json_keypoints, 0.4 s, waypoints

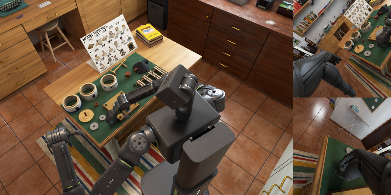R 444 215 34, 0 0 -100, 24 97 0, 5, tips 13 30 104, 20 47 105, 5 48 105, -8 34 52, -17 33 47. L 320 469 302, 0 0 -100, -100 0 0, 81, tips 13 10 103, 18 -89 104, 3 -90 105, -11 -90 102, -24 -88 86. Base. Camera -295 353 1226, 53 -29 -80, -51 -86 -3
{"right": {"points": [443.8, 215.1, 154.4, 441.3, 202.9, 34.4, 447.3, 227.2, 34.5], "thumb": [12.8, 29.9, 104.2], "index": [20.1, 46.9, 105.4], "middle": [4.9, 48.0, 105.4], "ring": [-7.9, 33.9, 52.2], "little": [-17.4, 32.9, 47.4]}, "left": {"points": [320.4, 468.4, 422.3, 270.0, 468.6, 302.4, 370.6, 468.7, 302.2], "thumb": [12.6, 10.4, 103.3], "index": [17.7, -89.0, 104.3], "middle": [3.4, -89.5, 105.2], "ring": [-10.5, -90.1, 102.1], "little": [-23.7, -87.9, 85.7]}, "base": [0.0, 0.0, 0.000]}

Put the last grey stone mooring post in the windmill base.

{"right": {"points": [445.4, 210.4, 179.0, 443.5, 200.7, 58.9, 448.3, 220.1, 59.0], "thumb": [13.4, 35.8, 102.6], "index": [19.1, 42.8, 104.4], "middle": [4.8, 43.9, 104.2], "ring": [-8.9, 34.9, 49.6], "little": [-17.8, 34.2, 45.7]}, "left": {"points": [320.4, 468.3, 422.3, 270.0, 468.6, 302.4, 370.6, 468.6, 302.3]}, "base": [0.0, 0.2, 0.000]}
